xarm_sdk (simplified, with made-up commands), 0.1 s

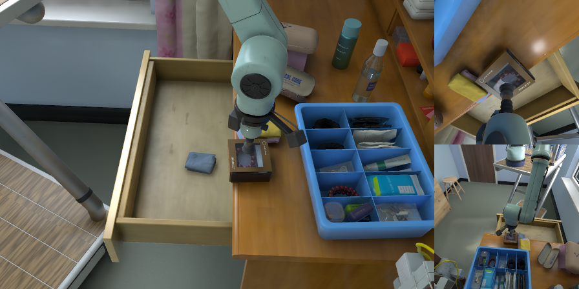R 773 251 736, 0 0 -100, 0 -100 0, 40. Camera 943 -227 1361, -28 57 -77, 88 47 3
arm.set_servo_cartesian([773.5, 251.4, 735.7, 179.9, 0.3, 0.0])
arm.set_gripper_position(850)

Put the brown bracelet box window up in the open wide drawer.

arm.set_servo_cartesian([773.4, 251.5, 723.8, 179.9, 0.2, 0.0])
arm.set_gripper_position(0)
